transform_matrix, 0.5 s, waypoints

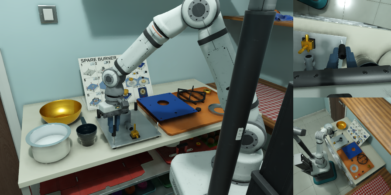R 297 413 96, -3 4 -100, -47 88 5, 16. Base. Camera -451 436 585, 89 -18 -42, -19 -98 3
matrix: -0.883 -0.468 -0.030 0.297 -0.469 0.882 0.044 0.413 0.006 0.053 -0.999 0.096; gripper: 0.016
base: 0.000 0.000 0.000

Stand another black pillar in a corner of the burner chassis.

matrix: -0.883 -0.469 -0.005 0.296 -0.469 0.883 -0.005 0.416 0.006 -0.002 -1.000 0.054; gripper: 0.011
base: 0.000 0.000 0.001
